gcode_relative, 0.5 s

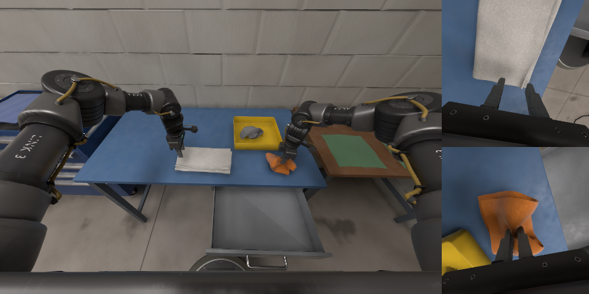R 583 -318 909, 0 0 -100, -97 23 0, 10. L 609 198 949, -1 0 -100, -100 1 1, 40. Base. Head 0 48. Camera 130 0 1516, 67 0 -74, 0 -100 0

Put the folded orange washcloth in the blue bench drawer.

T1 G91 G1 X-0.7 Y-0.1 Z0.7 A0.0 B0.0 C0.0 S5.7
